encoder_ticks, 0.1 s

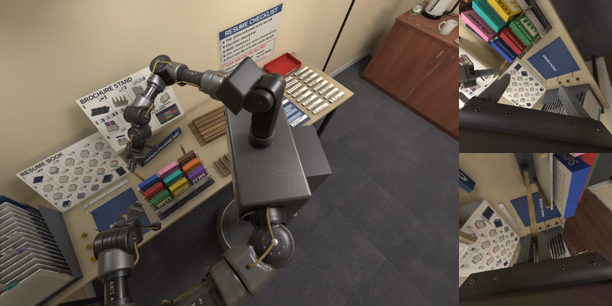R joints 80 43 -96 107 -43 -24 114, 595 -180 274, 47 36 -80, -49 86 10, 11. L joints 93 32 -97 117 -54 -17 147, 532 74 356, 34 -45 -83, 44 85 -28, 98. Torso joints 921. Base. Camera 158 306 1184, -3 -49 -87, -99 12 -3
2959,2535,950,3260,1554,1777,3348,11,3109,2407,940,3378,1435,1849,3726,98,921,0,0,2048

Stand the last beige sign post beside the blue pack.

2945,2551,919,3352,1608,1650,3335,0,3111,2408,940,3378,1434,1851,3726,98,919,0,0,2048
